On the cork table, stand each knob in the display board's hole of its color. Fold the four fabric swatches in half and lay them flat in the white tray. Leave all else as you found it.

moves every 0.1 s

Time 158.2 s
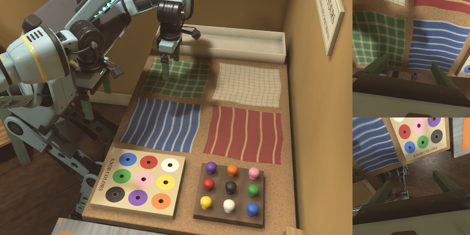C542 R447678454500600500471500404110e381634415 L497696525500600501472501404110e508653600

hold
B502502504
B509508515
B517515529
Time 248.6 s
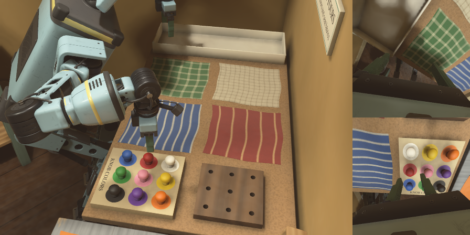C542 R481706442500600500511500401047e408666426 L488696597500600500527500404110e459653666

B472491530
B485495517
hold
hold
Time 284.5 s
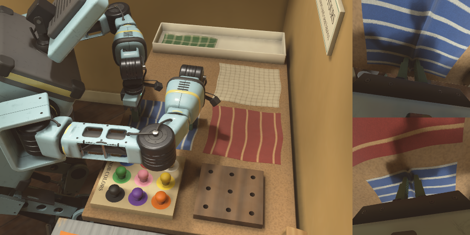C542 R514735489500600500482500402016e489681417 L465733502500600501482501402016e447674576

L500504498499500500500
hold
R500503500501500501495 L500504499499500500495
hold
hold
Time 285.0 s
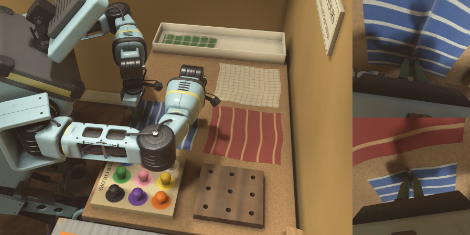C542 R514735489500600500482500402011e489681416 L465733502500600500482500402012e447674576

hold
R500504500500500500495 L499504499500500500494
R500504500500500500495 L499504499500500500494
R500503501500500500495 L500504499499500500495
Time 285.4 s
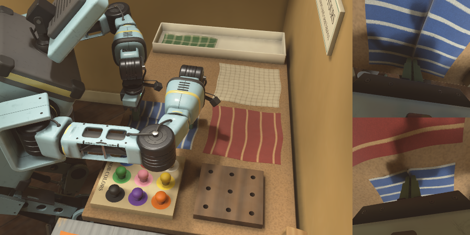C542 R514735489500600500482500402002e489681416 L465733502501600501482501402002e447674576

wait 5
R500502501 L500502499
R500499501 L500499499
R500495500 L500495499500500501500
R500491500e500493501 L500491500
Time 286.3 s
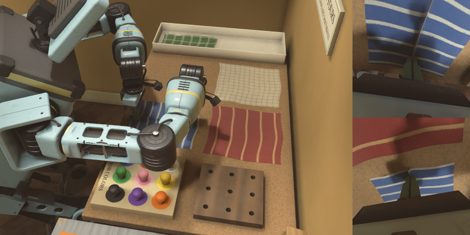C542 R514734489500600500482500402002e489681416 L465732501500600500482500402002e447673576

R500487500e499490499 L500487500
R500483500 L500484500
R500480500 L500481500
R500479500500500501500 L500478501
